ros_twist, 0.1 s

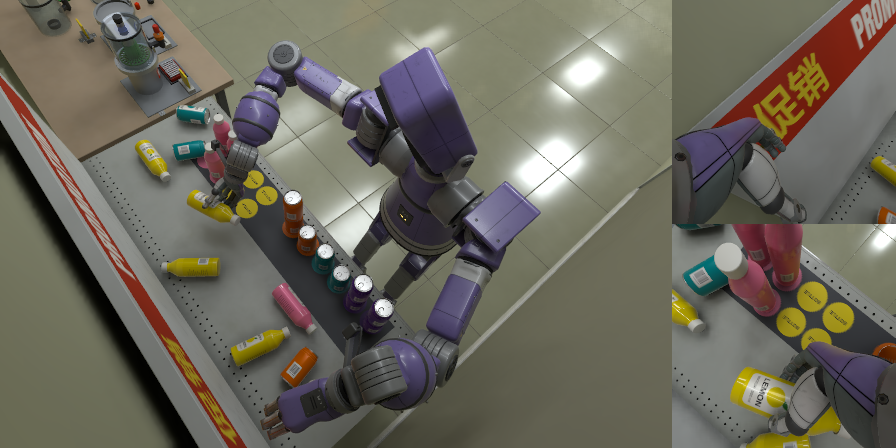R 436 -403 119, 87 -1 -50, -49 -13 -86, 47, tips 14 15 124, 22 77 126, 4 78 126, -12 78 122. L 578 197 400, 15 -1 -99, -93 33 -15, 77, tips 15 -1 125, 21 -93 125, 4 -92 125, -13 -93 121. Base. Camera 572 218 1214, -32 -28 -90, -77 64 7

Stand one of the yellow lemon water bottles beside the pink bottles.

right_twist: {linear: {x: -0.033, y: -0.001, z: -0.001}, angular: {x: 0.42, y: -0.27, z: -0.42}}
right_gripper: {position: 0.032}
right_thumb: {thumb_x: 0.000, thumb_y: 0.000, thumb_z: 0.000}
right_index: {index_x: 0.000, index_y: 0.000, index_z: 0.000}
right_middle: {middle_x: 0.000, middle_y: 0.000, middle_z: 0.000}
right_ring: {ring_x: 0.000, ring_y: 0.000, ring_z: 0.000}
left_twist: {linear: {x: 0.000, y: 0.000, z: 0.000}, angular: {x: 0.00, y: 0.00, z: 0.00}}
left_gripper: {position: 0.077}
left_thumb: {thumb_x: 0.000, thumb_y: 0.000, thumb_z: 0.000}
left_index: {index_x: 0.000, index_y: 0.000, index_z: 0.000}
left_middle: {middle_x: 0.000, middle_y: 0.000, middle_z: 0.000}
left_ring: {ring_x: 0.000, ring_y: 0.000, ring_z: 0.000}
cmd_vel: {linear: {x: 0.000, y: 0.000}, angular: {z: 0.00}}
